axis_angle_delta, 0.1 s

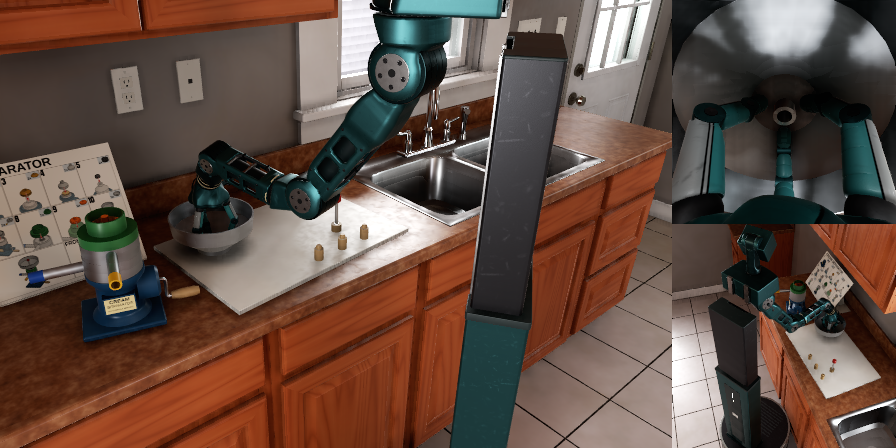R 593 -171 46, 0 0 -100, -80 61 0, 42, tips 0 -29 152, 25 15 152, -26 15 152. Base. Camera -73 959 752, 26 -85 -46, -96 -29 1

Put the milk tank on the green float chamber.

position: 0.0 0.0 0.1; rotation: -0.24 -0.95 -0.22 0.1; gripper: 4.0; thumb: 0.0 0.2 0.0; index: -0.2 -0.1 0.0; middle: 0.2 -0.1 0.0
base: 0.0 0.0 0.0
